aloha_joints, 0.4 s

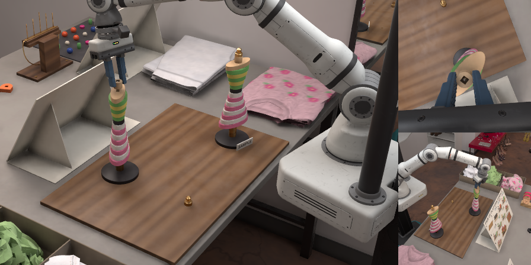R joints -31 48 58 9 87 37, 592 364 317, -25 3 -97, 13 99 0, 23. Torso joints 600. Camera -638 1394 1144, 57 -63 -52, -73 -69 4
[-0.547, 0.830, 1.004, 0.157, 1.511, 0.649, 0.21, 0.600]

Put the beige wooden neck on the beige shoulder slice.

[-0.546, 0.835, 1.016, 0.157, 1.493, 0.646, 0.40, 0.600]
